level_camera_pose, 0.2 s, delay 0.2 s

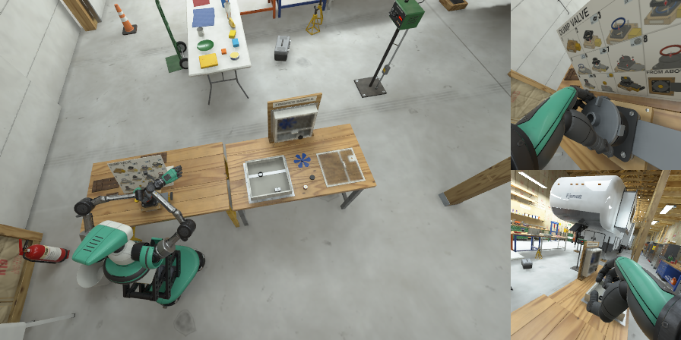R -599 1335 687, 24 73 64, 79 -53 30, 8, tips 18 31 106, 18 64 108, 6 44 74, -9 41 66, -21 39 60. L -960 1611 616, -2 100 -1, 81 1 -59, 95, tips 15 10 124, 21 -99 126, 4 -99 125, -12 -95 122, -28 -96 106. Base. Camera 1757, -6 89 45, 100 7 0
R350834422524573564579447530008t500500500i500500500m500500500r500500500l500500500 L260903404498600499581501441095t500500500i500500500m500500500r500500500l500500500 B500500500

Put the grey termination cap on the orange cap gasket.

Rt499500500i499499500m500499500 L260903404499600499581500441080t501479504i499512502m499508501r500502500
